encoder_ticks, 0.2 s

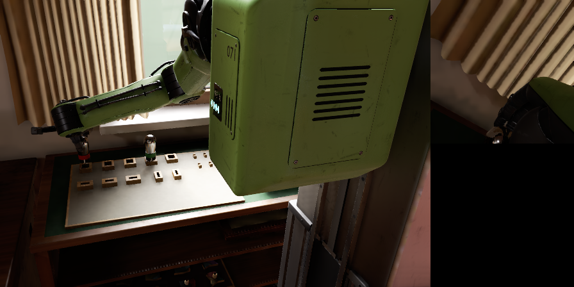R joints -13 60 87 -88 105, 317 -676 106, -7 -40 -91, -13 -90 41, 34, tips 15 22 125, 23 71 125, 6 71 126, -10 41 57. Torso joints 738. Base. Camera 268 370 569, -30 -85 -43, -95 32 3
1899,2728,3038,1045,3245,34,15,22,125,23,71,125,6,71,126,-10,41,57,738,0,0,2048

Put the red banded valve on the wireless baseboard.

1909,2750,3075,974,3230,19,16,36,122,23,64,124,6,64,124,-10,41,57,738,0,0,2048
